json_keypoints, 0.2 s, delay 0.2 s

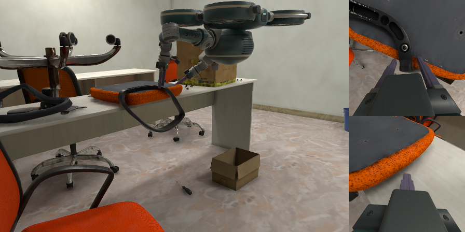R 394 68 800, 55 60 -58, 74 -67 0, 0. L 219 340 844, 13 9 -99, 60 -80 0, 58. Camera -1031 1351 1075, 72 -64 -25, -67 -74 -1
{"right": {"points": [327.5, -4.7, 869.4, 386.2, 74.3, 800.0, 401.0, 60.8, 800.1]}, "left": {"points": [203.9, 328.6, 962.1, 242.5, 308.6, 843.6, 195.8, 371.4, 843.6]}}

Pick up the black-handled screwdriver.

{"right": {"points": [327.4, -4.9, 869.2, 386.2, 74.1, 799.8, 401.0, 60.7, 799.9]}, "left": {"points": [203.5, 328.6, 962.1, 224.5, 332.1, 843.6, 212.6, 348.2, 843.7]}}
